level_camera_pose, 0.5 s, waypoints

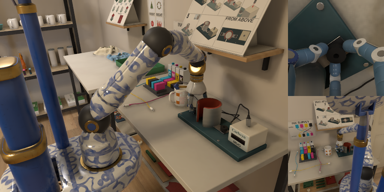R 218 520 927, 0 100 1, 65 -1 76, 26, tips 0 -22 146, 22 7 146, -16 8 145. Base. Camera 561, -2 43 90, 100 6 0
R554630482500600501565499576026t500500500i500500500m500500500 B500500500

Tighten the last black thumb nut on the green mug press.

R554630482500600501561500579032t500497499i503502499m498502499
